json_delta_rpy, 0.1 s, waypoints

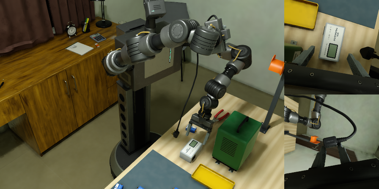R 561 -72 727, -32 90 -28, -49 10 87, 32. L 498 -44 89, 10 -41 -91, -97 -24 0, 92. Base. Camera 1116 -876 1187, -62 47 -63, 61 79 0

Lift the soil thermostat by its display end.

{"right": {"position": {"x": -0.2, "y": 0.6, "z": 0.8}, "rotation": {"roll": 0.0, "pitch": 0.2, "yaw": 0.0}, "grip": 0.00}, "left": {"position": {"x": -0.1, "y": 0.0, "z": 0.0}}, "base": {"forward": -0.2, "left": 0.0, "turn_left": 0.0}}
